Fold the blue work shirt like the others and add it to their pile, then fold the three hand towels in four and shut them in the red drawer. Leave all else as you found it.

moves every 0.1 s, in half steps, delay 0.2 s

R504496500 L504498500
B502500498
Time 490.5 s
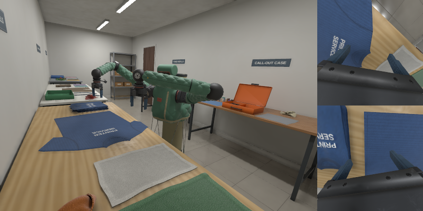C513 R357568604500600500583500445110e368492729 L470562499500600500583500445110e595525493

B507500492
L500498500 B514500484
R498500500 B521500477
B528499470
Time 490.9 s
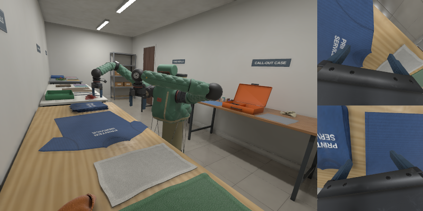C513 R356568605500600500582500443110e368492729 L467562499500600500582500443110e593525491

B532499465
B534499462
B535499461
B535498460
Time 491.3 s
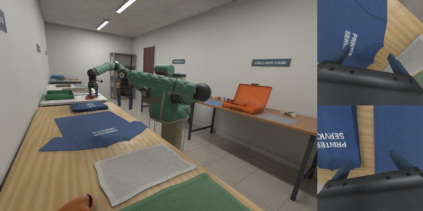C513 R342569612500600500577500436110e367492734 L444563496501600500577500436110e571526478

B532499464
B528499469
B523499474
B516499481
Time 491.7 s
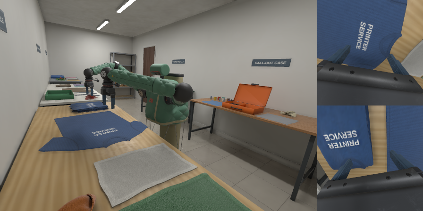C513 R330569622500600500570500429110e366492742 L420562496500600500570500429110e541525464

B509500490
hold
hold
hold
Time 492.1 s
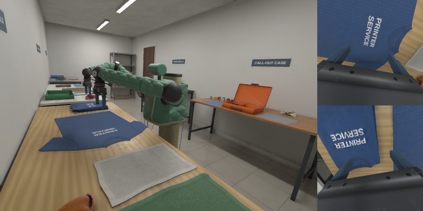C513 R324568628500600500566500425110e367492746 L406562498500600500566499425110e525525459

hold
hold
R501500494500496500500 L503502494500504500500
R501502486500490500496 L505504488500510500496
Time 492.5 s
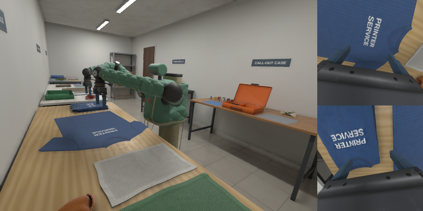C513 R324568628500600500566500425110e367492746 L406562498500600500566500425110e525525459

R498506474500480500500 L506510478500518500500
R493512463500474500492 L507518471500526500492
R492516455500470502500 L505524466500530500500
R492518455500468502497 L505522464500532502497
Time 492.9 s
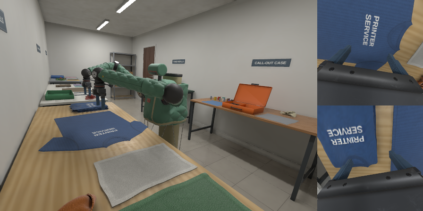C513 R323570624501600500574500432102e365491743 L406564494501600500558499419102e526527458

R492516455500468500500 L507522465500534502500
R492518455498468500497 L507522465500534500497
R490518455498468500500 L505522466500532500500e500518496
R490518457500468500496 L505522466500532500496e502516496
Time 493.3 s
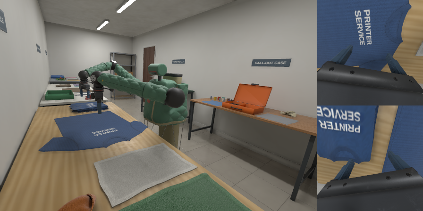C513 R321574614500600500587500451096e360490733 L407570487500600500537500407096e528532457

R490516455500466500500 L507522465500532500500
R492516453500466502497 L507524465500532500497
R492516455500468502500 L507522465500532502500
R492516455500468500497 L505522464500532502497
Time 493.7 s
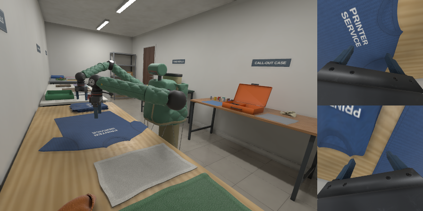C513 R318579604501600500596499473089e355491723 L408575480501600500515500401089e531535456

R492516455498468500500 L505522464500532500500
R490518457498468500496 L505522464500532500496
R492518457500468502500 L505522466500532500500e500516498
R492516455500468502497 L507522465500532500497e500516498
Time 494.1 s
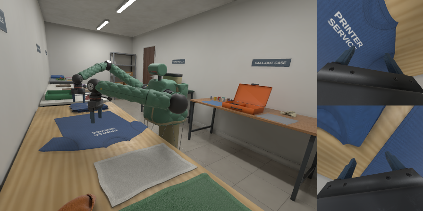C513 R316583595500600500600500497082e351492713 L408580472500600500491500400082e533540455

R492516455500468500500 L507520465498532500500e500516498
R490516457500468500496 L505522466500532502496e498518498
R490518457500468500500 L503522466500532500500
R490516455498468500497 L505520466500532500497
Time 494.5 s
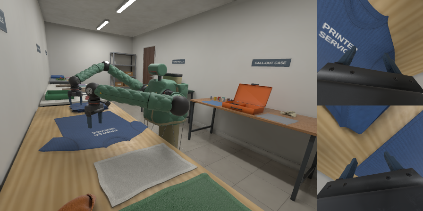C513 R313587585500600501598500521075e347494703 L409586464500600500467500406075e535542454

R492518457498468500500 L505520466500532500500
R490518457498468502497 L505522466500532502497
R492518457500470502500 L505524466498530502500
R492520459500470500497 L505526468498530500497
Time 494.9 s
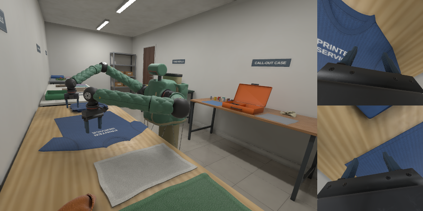C513 R311592575500600500590500544069e344497694 L410591456500600501445501416069e536545454

R493528463500474500500 L505532472500526500500
R493538471500478500500 L504540478500522500500e490518499
R496552482498484500500 L504552484500516500500e490522499
R497558490498492502500 L503558492500508500500e488530499
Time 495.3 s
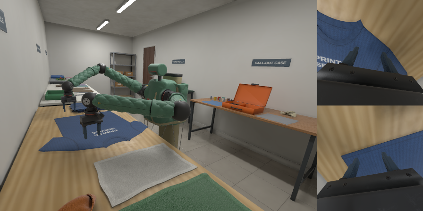C513 R309598567500600501579499561066e341501684 L411598450500600500429500429066e537549454

R498550498500496502500 L502552498500504500500e490530499
R502532500 L500532500e484516500
R502514502 L502514502e484508500
Le486508501
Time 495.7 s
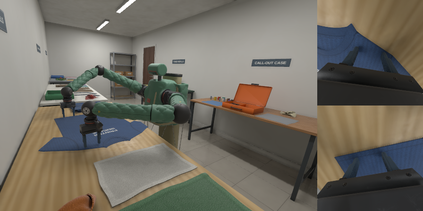C513 R308609564500600501575500566066e339506679 L411609448500600501425501434066e538553453

hold
hold
hold
hold
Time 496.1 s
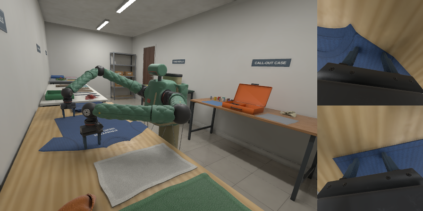C513 R308611564500600500575500566066e339507679 L411611448500600500425501434066e538553453

R502496502 L500496504
R502494504 L500494504
hold
R500496502
hold
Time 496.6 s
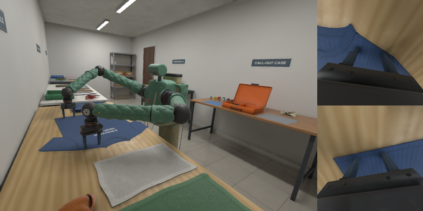C513 R308610565500600500575500566066e339507679 L411610448500600500425501434066e538553453

hold
R502498502 L500498502
R502500502 L500500502
R502504502 L500502504
R500506502 L500506504
R500506502 L500506504
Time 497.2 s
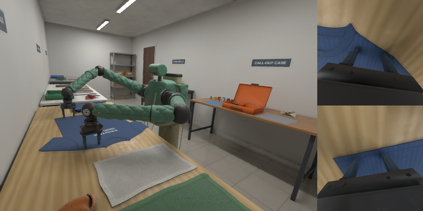C513 R308610565500600500575500566066e339507679 L411611448500600500425501434066e537554453

R502506502
L500506502
hold
hold
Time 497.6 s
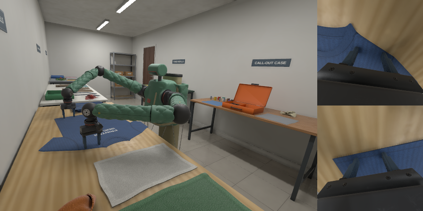C513 R308611565499600500575500566066e339508679 L410611448500600500425500434066e537554453

hold
R500504502500500500490 L502504502500500500490
R500502502500500500490 L502502502500500500490
R502502502500500500490 L500502502500500500490
R502502502500500500494 L500502502500500500494
hold
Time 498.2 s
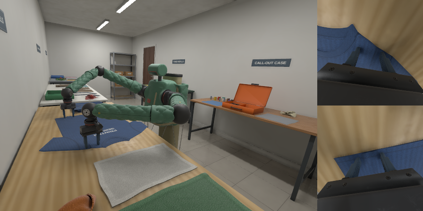C513 R308611564499600500575500566056e339508679 L410611448500600500425500434056e537554453

L502502502
hold
R502502504500500500490 L502502502500500500490
R502502504500500498490 L502502502500500500490
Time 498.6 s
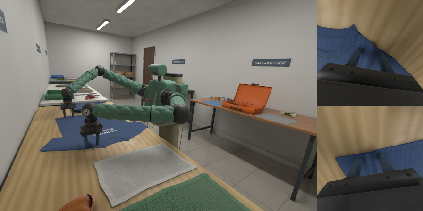C513 R308611564499600500575500566051e339508679 L410611449500600500425500434051e537554453

R502502502500500498503
R502502502500500500500
hold
R502502502500500500490 L502502502500500500494
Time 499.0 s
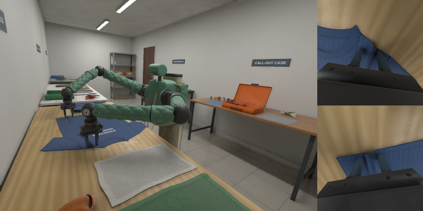C513 R308611564500600500575500566044e339508679 L410611449500600500425500434041e537554453

R502502502500500500490
R502502502500500500490
hold
R500502502500500500493 L502502500500500500492
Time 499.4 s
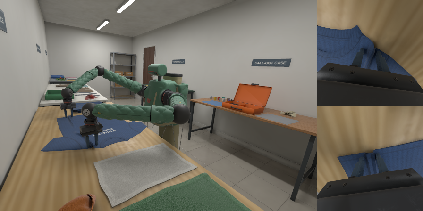C513 R308611564500600500575500566034e339508679 L410611449500600500425500434035e537554453

hold
R502502504500500500492 L502502500500500500492
hold
L502502502
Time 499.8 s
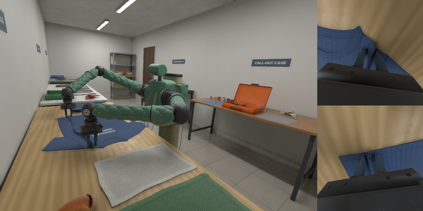C513 R308611564500600500575500566020e339508679 L410611449500600501425500434020e537554453

R500502502500500500493 L502502502498500500492
hold
hold
R502502502500500500493 L502502500500500500494
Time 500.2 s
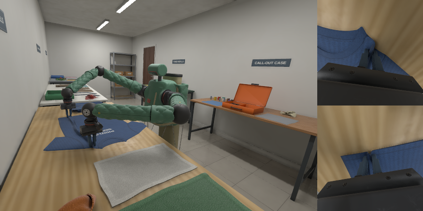C513 R308611564500600500575500566013e339508679 L410611449500600500425500434013e537554453

R502502502500500500493 L502502500500500500494
hold
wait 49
R502500502e494508483 L502500502e486506501
R502494502e494502483 L502494502e486500501
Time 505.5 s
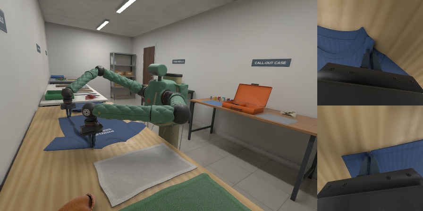C513 R308611564500600500575500566006e339508679 L410611449500600500425500434006e537554453

R502486502e496494484 L502486500e486490501
R502474504e495488485 L502474502e486482501
R502462504e495478485 L502462502e486472501
R502456502e496470484 L502456502e484466500
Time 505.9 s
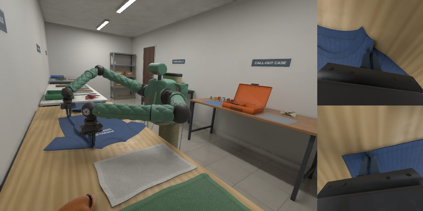C513 R308610564500600500575500566006e338506679 L410610448500600500425500434005e537552453

R502450502e496466482 L502450502e484462500
R500444502e498462484 L502442502e484458500
R500446502e498466484 L502446502e484462500
R500454502e496470482 L500454502e484466500
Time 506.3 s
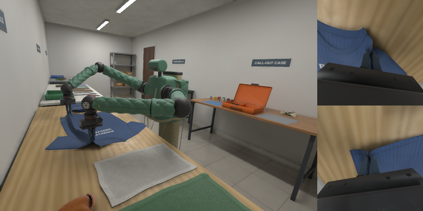C513 R308600565500600500575500566006e338498679 L410600449500600500425500434005e538544453

R502456502e496470482 L500458502e484466500
R502460502e496472482 L500458502e484466500
R502460502e496474482 L502460502e484468500
R500460502e494474479 L502460500e484468500
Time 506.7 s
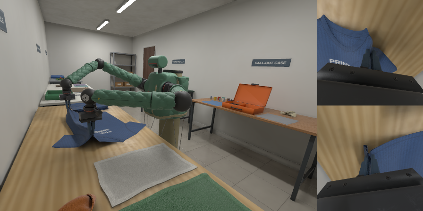C513 R308590565500600500575500566006e339488680 L410590449500600500425500434005e538535453

R500456502e494470479 L502456500e484466500
R502452502e496466480 L502452502e484462500
R502454502e496468482 L502454502e484462500
R502454502e496470480 L502454502e482464500
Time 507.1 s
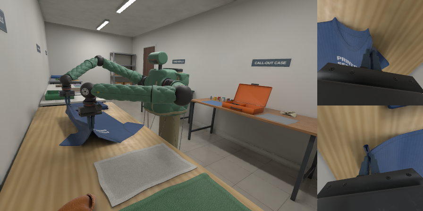C513 R308582565500600500575500566006e339480680 L410582448500600500425500434005e538527453

R500456502e496470480 L502454502e482466500
R500456502e496472480 L500456502e482466500
R502460502e494474479 L502462502e482468500
R502458502e494472479 L502458502e482466500
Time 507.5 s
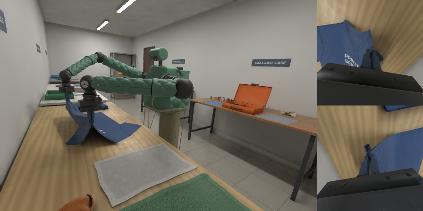C513 R308573565500600500575500566006e339471680 L410573449500600500425500434005e538518453

R502454502e496468480 L502452502e482462500
R502454502e496470480 L502454502e482464500
R502458502e496472480 L502458502e482466500
R500460502e494474479 L502460500e482468500
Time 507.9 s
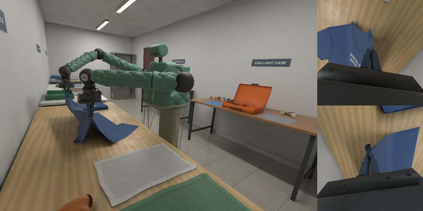C513 R308565564500600500575500566006e339462680 L410565449500600500425500434005e538509453

R500456502e496470480 L500454500e482466500
R500454502e496470480 L500454502e482464500
R502456504e496472480 L502456504e482466500
R502460504e494474479 L502460502e482470500
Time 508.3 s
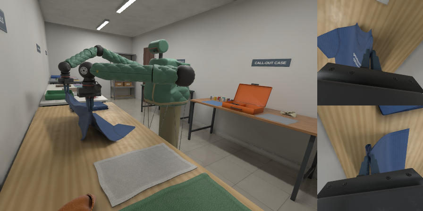C513 R308556564500600500575500566006e339454680 L410556448500600500425500434005e538501453

R502456502e494470479 L502454500e482464500
R502454502e494468477 L502454502e482460500
R502452502e496468480 L502452502e482460500
R502456502e496470478 L502456502e480464500
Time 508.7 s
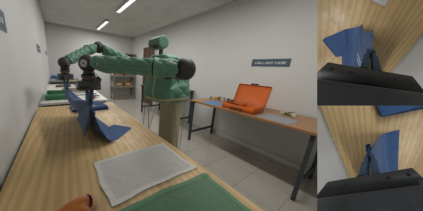C513 R308547564500600500575500566006e339445680 L410547448500600500425500434005e538492453

R502460502e494472477 L502458502e480468500
R502466502e492474475 L502466502e480468500
R500474502e494484477 L502474502e480476500
R502486504e494498477 L502484502e480490500
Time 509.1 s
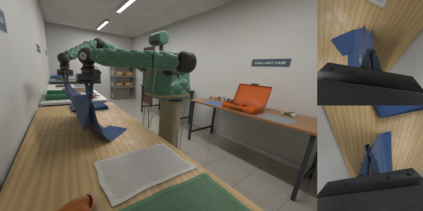C513 R308539564500600500575500566006e339436680 L410539449500600500425500434005e538483453

R502494504
hold
hold
hold
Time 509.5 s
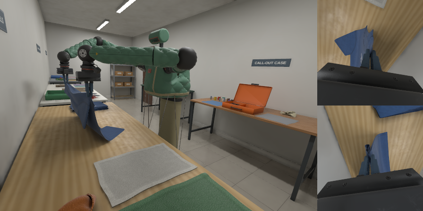C513 R308537564500600500575500566006e338433680 L410537449500600500425500434005e538479453

hold
hold
hold
R496488498 L496488498
R489478493498500502500 L489478493498500502500
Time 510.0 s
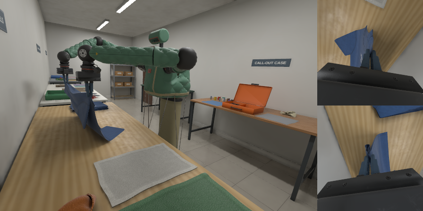C513 R308537564500600500575500566006e338433680 L410537449500600500425500434005e538479453

R481464484495500506500 L481464484495500506500
R474452479493500509500 L474452477493500509500
R468444475491500509500 L470444473491500509500
R466440473491500509500 L469442471491500509500
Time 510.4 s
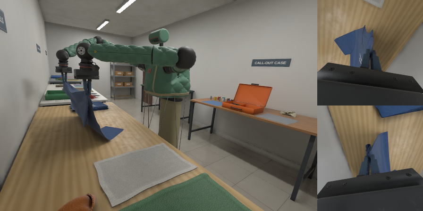C513 R306533562498600498575502566006e339431679 L408533447498600499425498434005e537478453

R466442473491500509500 L467440471491500509500e461482504
R465442471491500509500 L465440471491500509500e457476506
R466442473491500509500 L467442471491500509500
R466442473491502511500 L467442471491500509500
